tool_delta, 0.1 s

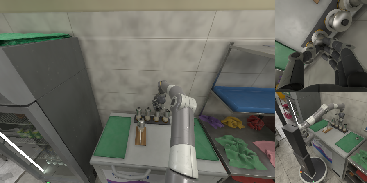R 214 707 800, -3 100 8, -51 -8 85, 11, tips 0 -16 175, 30 13 177, 0 18 180, -30 13 177. Base. Camera 901, 0 53 84, 100 0 0

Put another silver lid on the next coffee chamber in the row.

R501501501500500500497t500499500i500500500m500499500r500501500 B500500500
